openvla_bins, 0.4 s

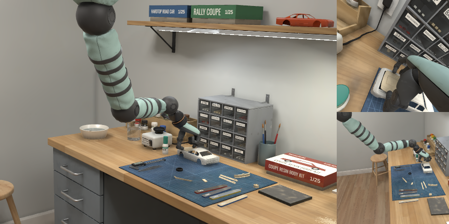R 89 164 1981, -3 98 20, 87 -7 48, 31, tips 16 15 109, 24 78 110, 5 45 66, -12 42 59, -28 39 53. Base. Camera 581, 3 -98 -20

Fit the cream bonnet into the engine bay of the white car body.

128 124 127 128 128 128 85 127 124 130 128 132 130 128 128 128 128 128 128 128 128 128 128 128 128
